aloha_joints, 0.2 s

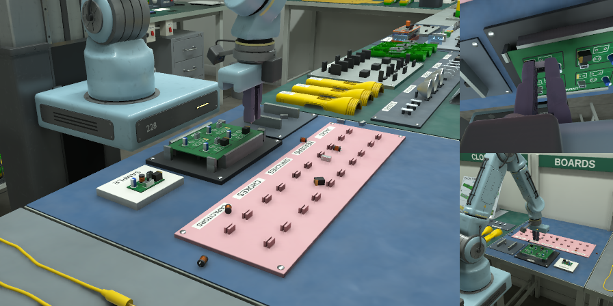R joints 7 28 -7 127 0 30 -27, 447 -83 68, 0 0 -100, 0 -100 0, 8. Torso joints 488. Base. Camera 839 -766 319, -50 78 -38, 84 54 0
[0.117, 0.483, -0.117, 2.215, -0.006, 0.521, -0.464, 0.12, 0.488, 0.000, 0.000, 0.000]

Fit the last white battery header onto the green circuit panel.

[0.102, 0.466, -0.105, 2.325, 0.032, 0.419, -0.429, 0.00, 0.488, 0.000, 0.000, 0.000]
